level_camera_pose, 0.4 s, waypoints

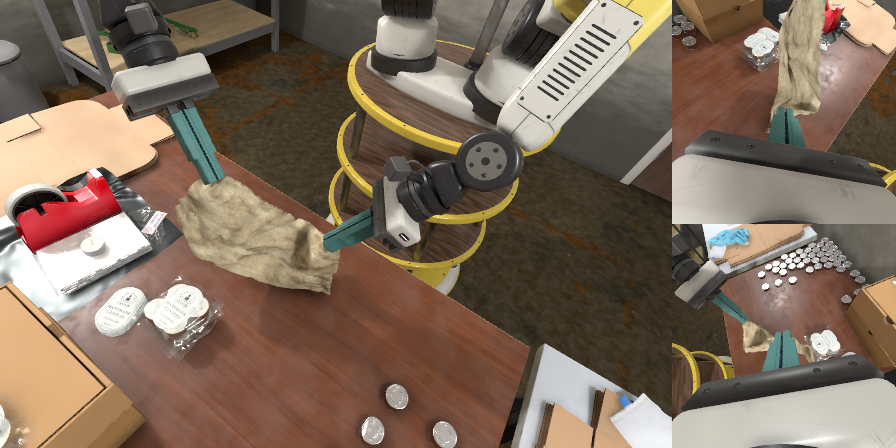R -127 343 373, 47 74 -48, -71 0 -70, 1. L 54 455 362, -67 74 3, 4 0 100, 2. Camera 586, 10 75 66, 99 -13 0
R468586343547574452429500430001 L513614340433574503504500600002

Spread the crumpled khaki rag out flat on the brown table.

L520603324435574516524500597003
